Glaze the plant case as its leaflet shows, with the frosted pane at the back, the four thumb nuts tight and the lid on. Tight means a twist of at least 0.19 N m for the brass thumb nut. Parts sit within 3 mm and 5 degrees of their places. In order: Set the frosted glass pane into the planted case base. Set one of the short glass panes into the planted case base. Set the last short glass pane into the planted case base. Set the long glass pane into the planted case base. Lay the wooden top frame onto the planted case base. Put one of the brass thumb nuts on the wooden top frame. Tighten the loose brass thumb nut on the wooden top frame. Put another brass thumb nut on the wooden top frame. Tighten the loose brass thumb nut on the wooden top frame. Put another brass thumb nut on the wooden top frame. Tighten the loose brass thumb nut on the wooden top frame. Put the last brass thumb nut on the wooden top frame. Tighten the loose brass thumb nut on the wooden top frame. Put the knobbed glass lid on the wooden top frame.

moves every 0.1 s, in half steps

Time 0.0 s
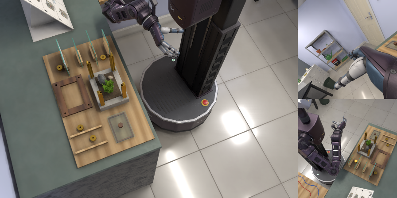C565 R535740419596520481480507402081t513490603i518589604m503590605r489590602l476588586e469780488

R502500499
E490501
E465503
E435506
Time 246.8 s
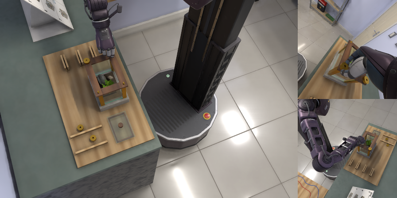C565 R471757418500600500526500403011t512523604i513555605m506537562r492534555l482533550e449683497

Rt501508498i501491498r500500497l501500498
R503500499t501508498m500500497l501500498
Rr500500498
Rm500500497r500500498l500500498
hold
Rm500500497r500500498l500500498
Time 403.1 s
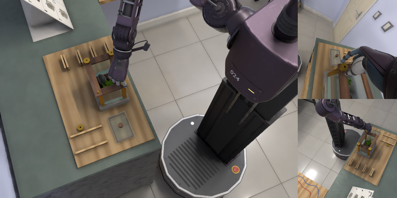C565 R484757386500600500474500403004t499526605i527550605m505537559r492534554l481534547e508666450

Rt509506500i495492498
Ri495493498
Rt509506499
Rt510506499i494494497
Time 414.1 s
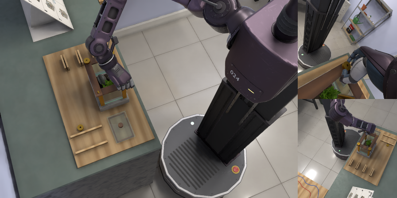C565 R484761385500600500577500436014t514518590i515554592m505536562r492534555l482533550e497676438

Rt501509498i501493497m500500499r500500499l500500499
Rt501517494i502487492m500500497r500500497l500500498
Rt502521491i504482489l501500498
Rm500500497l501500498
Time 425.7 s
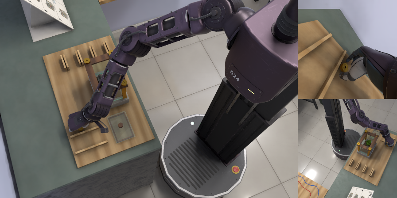C565 R439796354493598519407500465023t512514604i513564605m505537563r492534556l482532550e496713399

hold
Rt500505500i500495500
hold
Rt500505500i500495500
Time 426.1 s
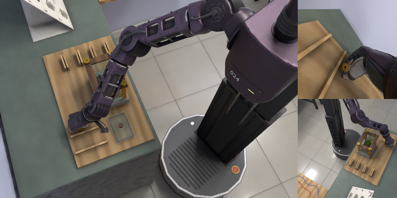C565 R439796354493598519407500464017t512518604i513560605m505537563r492534556l482532550e496713399

Rt500504500i500495500
Rt500504500i500495500
Rt500504500i500495500
Rt500504500i500494500
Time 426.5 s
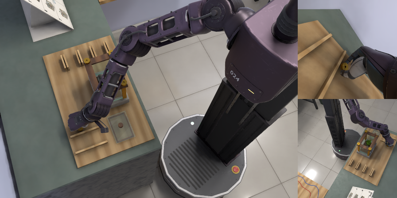C565 R439796354493598519407500464012t512521605i513555606m505537563r492534556l482532550e496713399

Rt500501500i500498500
Rt501505499i501494498m500500499r500500499l501501500
Rt501510498i501491497m500500497r500500497l501501498
hold
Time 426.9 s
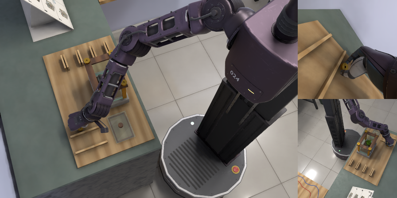C565 R439796354493598519407500464011t513522605i513554605m505537562r492534555l482533549e496713399

Rt501511497i501491497m500500497l501500498
Rm500500497r500500498l500500498
Rr500500498
Rt500509498m500500497r500500498l500500498
R502496499
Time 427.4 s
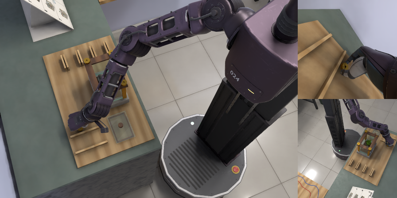C565 R439796354493598519407500464010t513523604i513554605m505537557r492534551l482533546e496713399

R502476499500492500500m500500497r500500498l500501498e489480518
R502454501500484500500e482466537
R508442506500474500500e482456551
R511440509500466500500t501510498m500501498r500501498l500501498
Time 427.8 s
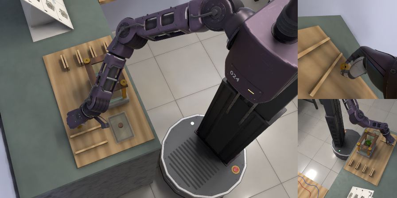C565 R440788354491598518411500455010t512522605i513554605m506537554r492534550l482534544e494708406

R514440512500460500500
R517442516500460500500
R522444518500460500500
R525446522499460498500r500501499
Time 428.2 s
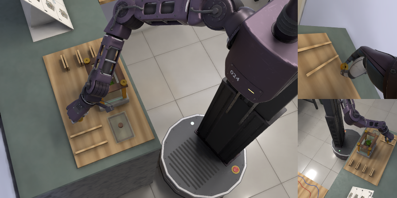C565 R443777358486598515427500432011t512522605i513554605m506538553r492535548l482535543e492697418

R526448524499460498500
R526448525498460499500
R528448525498460501500
R528448523500460500500
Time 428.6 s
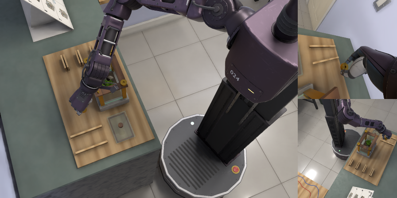C565 R448766363482598510449499414011t512522605i513554605m506538553r492536547l482535543e492686428

R526448524500460500500
R526448524499460498500
R526448525499460498500
R526448525500460500500
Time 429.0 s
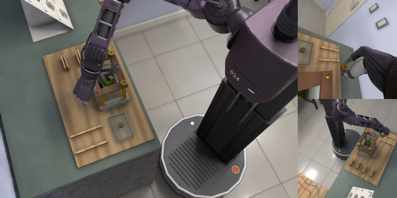C565 R453756368480598505475500403011t512522605i513554605m506538553r492536547l482535543e495675435

R528448523500460500500
R530450522500460500500
R530458524499460498500
R528474525499460498500
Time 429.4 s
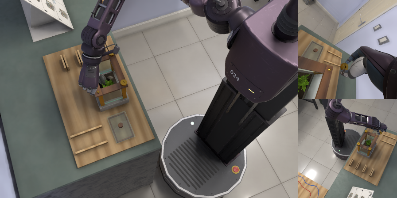C565 R458746374480598499503500400011t512522605i513554605m506538553r492536547l482535543e500670442

R520506519500460500500
R511536509500460500500
R504546501500466500500
R501538498500476500500
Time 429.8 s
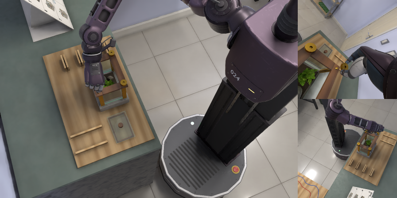C565 R461750376481598494527500404011t512522605i513554605m506538553r492536547l482535543e498672441

R502520499500488500500
R502506499
R504500499500498500500
hold
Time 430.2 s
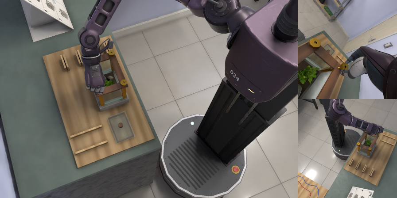C565 R461754376481598492535499406011t512522605i513554605m506538553r492536547l482535543e497673439

hold
hold
R501500498
R502504499
R502508499500506500500
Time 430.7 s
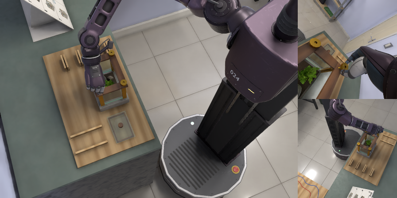C565 R461754376481598492536499407011t512522605i513554605m506538553r492536547l482535543e497674439

R499508498500514500500
R501504498500522500500
R501502498500532500500
R503502497500538500500
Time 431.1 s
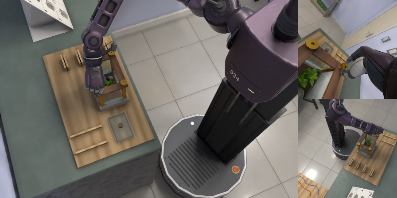C565 R461755376481598494524499403011t512522605i513554605m506538553r492536547l482535543e498673440

R501502498502540501500
R501502498502536501500
R501504498500530500500
R503506497498522501500
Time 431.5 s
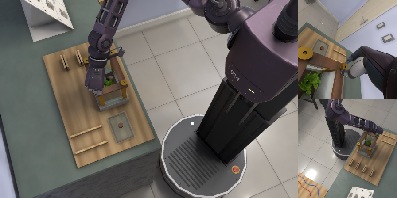C565 R461756376480598501496500400010t513523605i513554605m506538553r492536547l482535543e499672441

R501506498
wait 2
Rt501505499i501495499
Rt501500500i500499500
Rt500498500i500502500
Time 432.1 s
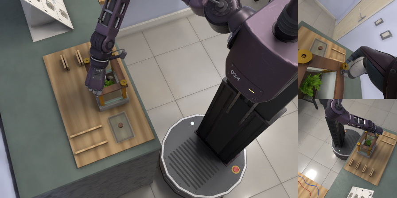C565 R461757376479598501491499400011t513522605i513555605m506538553r492536547l482535543e499672441

Rt500496500i500504500
R501502498t500493500i500507500m500499502r500500501l500500501
Rt500495500m500499506r500497503l500498504
Rm500498506r500499505l500499503
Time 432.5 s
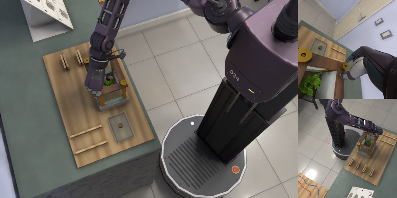C565 R461757377479598501491499400020t513516605i513562605m506537557r492534549l482534545e499673441

Rm500500506r500499503l501499505
Rm500500504r500500502
Rr500501503l501499503
R501500498502500491500t500501500r500501503
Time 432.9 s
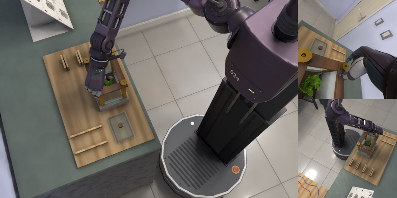C565 R461757377479598501491499400021t513516605i513562605m506536561r492534552l482533549e499673441

R499498498500500479500m500500501l500500501
R497498497498500471500l500500501
R496498495496500474500r500499501
R499498496499500482500
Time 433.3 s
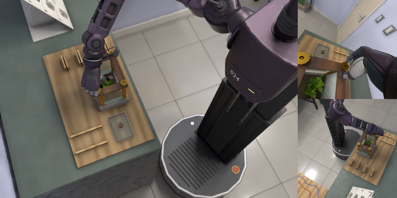C565 R460757376496600500491500400020t513517605i513562605m506536562r492534555l482533550e497674439

hold
R502498499499500498500
hold
hold
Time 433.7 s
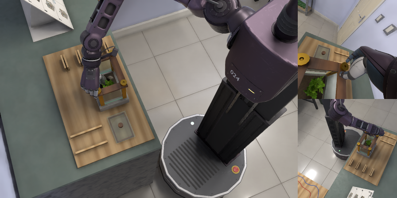C565 R460757376500600500491500400020t513517605i513562605m506536562r492534555l482533550e497674438

Rt500506500i500495500
hold
Ri500495500
Ri500495500
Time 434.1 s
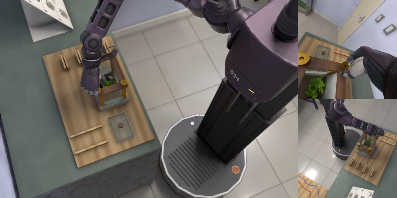C565 R460757376500600500491500400013t513521605i513557605m506536562r492534555l482533550e497674438

Rt500500499i500495500
Ri500494500
Rt500502499i500498499
Rt501508499i501494498m500500499r500500499l500500499
Rt501512498i502492497m500500497r500500497l500500498
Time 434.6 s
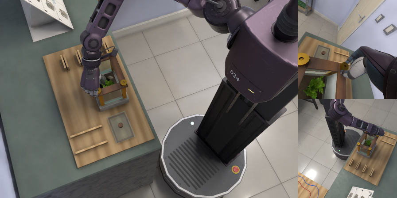C565 R460757376500600500491500400011t513522604i513554605m506536562r492534555l482533550e497674438

Ri501492498
Rt500510498m500500497l501500498
Rm500500497r500500498l501500498
Rr500500498
Rt501509498m500500497r500500498l500500498
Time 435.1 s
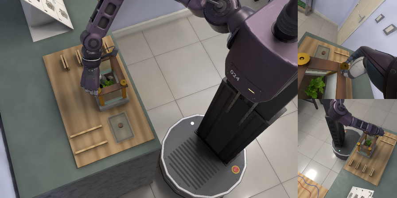C565 R460757376500600500491500400010t512523604i513554605m506536557r492534551l483533547e497674438

hold
Rm500500497r499500498l500500498
hold
hold
Rm500501499r500501499l500501499
hold
hold
hold
Rr500501499l500501499
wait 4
R503498495
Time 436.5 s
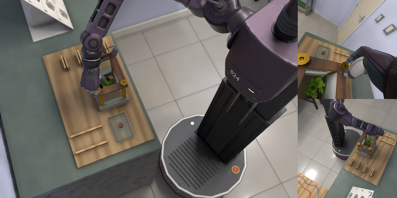C565 R460757376500600500491500400010t513523604i513554605m506537553r492535547l482535543e497674438

hold
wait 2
Rt501504499i501496499m500500501r500500501l500500501
Rt500496500i500504500m500500502r500500502
Rt498496500i501505500r500499502l500499502
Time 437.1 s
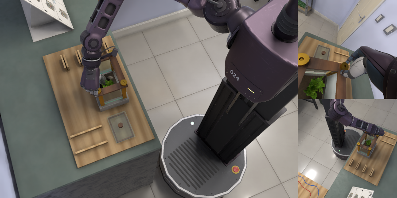C565 R460757376500600500491500400012t513521605i513554605m506537554r492535548l482535544e497674438

Rt494498500i506503500m500500502r500499502
Rt489502500i511499500m500500502
Rt487506500i513494500m500500502r500500502l501500501
Rt491507500i509493500m500500502
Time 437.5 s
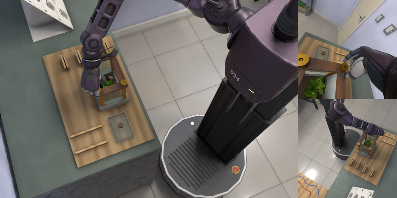C565 R460757376500600500491500400013t502520605i524555605m506537557r492534550l482534545e497674438

Rt498508500i501492499l500500501
Rt505510499i495490498l500500501
Rt508511499i493489497m500500501r500500501
Rt509506500i495492498
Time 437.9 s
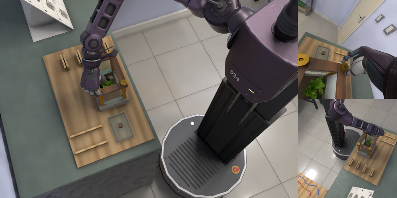C565 R460757376500600500491500400002t500528605i525548605m506537558r492534552l482534546e497674438

hold
Rt509505499i495493497
Rt510506499i494493497
Rt511506498i494493497l500500501
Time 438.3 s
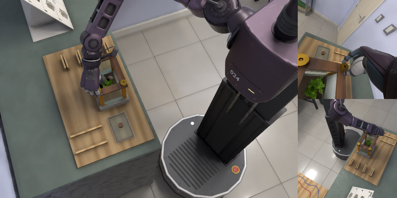C565 R460757376500600500491500400005t503526605i522550606m506537559r492534552l482534547e497674438

Rt511508498i494493497
Rt511509497i495492496
Rt510510497i496491497
hold
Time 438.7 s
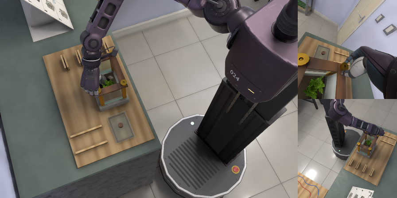C565 R460757376500600500491500400010t510522605i515553605m506537559r492534552l482534548e497674438

Rt504500500i498502500
Rt503497500i498505500
Rt502496500i499505500
Rt498498500i503504500
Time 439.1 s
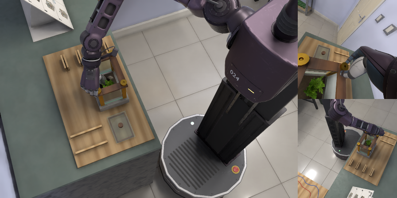C565 R460757376500600500491500400016t513519605i512556606m506537559r492534552l482534548e497674438

Rt490501500i509500500
Rt486505500i513496500
Rt487507500i512493500
Rt495508499i505492499m500500501
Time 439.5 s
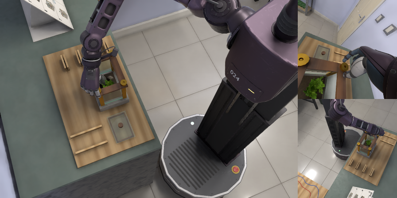C565 R460757376500600500491500400012t500521605i525554606m506537559r492534552l482534548e497674438

Rt503510499i498491498
Rt509511499i494489497
Rt509506500i494492498
Rt509505500
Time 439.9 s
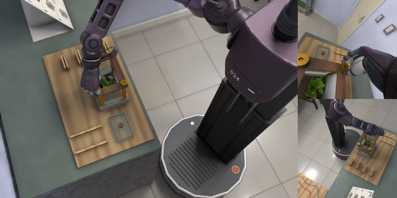C565 R460757376500600500491500400002t501528605i525549605m506537559r492534552l482534548e497674438

Ri495493497
Rt510506499i495493497
Rt510507498i494493497
Rt511507498i494493497
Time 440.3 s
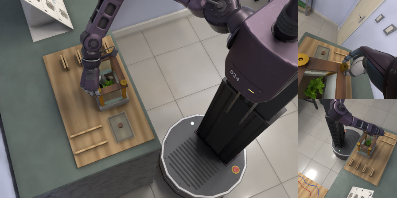C565 R460757376500600500491500400006t504526605i521551606m506537559r492534552l482534548e497674438

Rt511508498i495492497
Rt510509497i496491497
Rt509510497
Rt505499500i497501500
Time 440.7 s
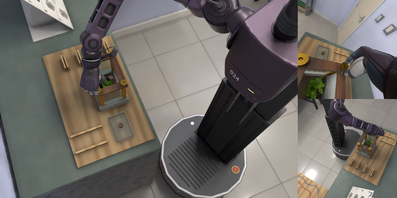C565 R460757376500600500491500400010t510523605i514552605m506537559r492534552l482534548e497674438

Rt504497500i498504500
Rt503496500i499506500
Rt501497500i501504500
Rt494499500i507502500
